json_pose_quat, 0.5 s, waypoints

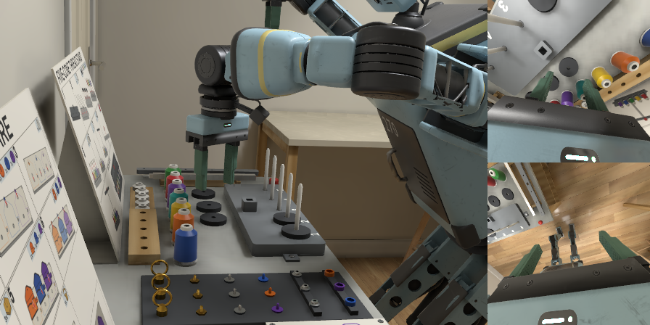R 406 -148 336, 0 0 -100, 0 -100 0, 110. L 536 268 81, 0 0 -100, 75 66 0, 58. Base. Camera 573 1288 383, -8 -96 -25, -100 7 7
{"right": {"position": [0.406, -0.148, 0.336], "rotation": [0.001, -1.000, 0.001, 0.000], "gripper": 0.110}, "left": {"position": [0.536, 0.268, 0.081], "rotation": [0.002, -0.413, -0.911, 0.000], "gripper": 0.058}, "base": [0.000, 0.000, 0.000]}

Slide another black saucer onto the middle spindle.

{"left": {"position": [0.536, 0.268, 0.014]}}
